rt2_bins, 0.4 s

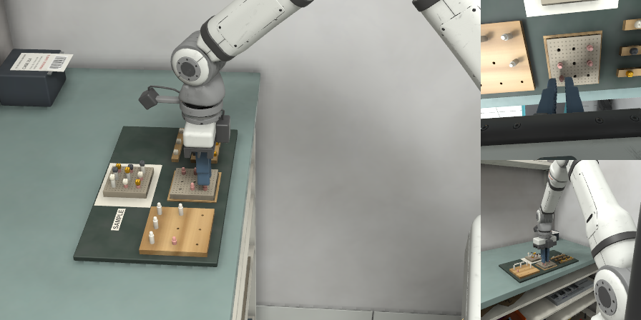R 615 -78 56, 1 0 -100, 19 -98 0, 12. Base. Camera 271 876 815, 23 -78 -58, -96 -27 -2

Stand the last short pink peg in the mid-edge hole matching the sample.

0 130 180 140 128 128 128 228 128 128 128
